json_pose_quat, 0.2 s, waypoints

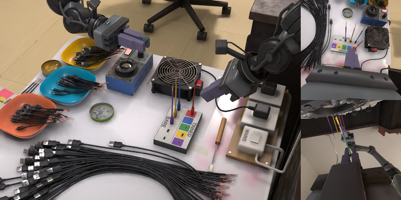R 301 -69 170, 37 93 0, -93 37 0, 11. L 414 109 127, -13 -63 -77, -98 20 0, 0. Base. Camera 1107 116 780, -70 -15 -70, -19 98 -2
{"right": {"position": [0.301, -0.069, 0.170], "rotation": [0.586, -0.395, 0.584, 0.400], "gripper": 0.011}, "left": {"position": [0.414, 0.109, 0.127], "rotation": [0.265, 0.594, -0.728, 0.217], "gripper": 0.000}, "base": [0.000, 0.000, 0.000]}

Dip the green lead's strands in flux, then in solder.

{"right": {"position": [0.300, -0.066, 0.153], "rotation": [0.585, -0.395, 0.585, 0.399], "gripper": 0.000}, "left": {"position": [0.413, 0.108, 0.126], "rotation": [0.266, 0.594, -0.727, 0.217]}}
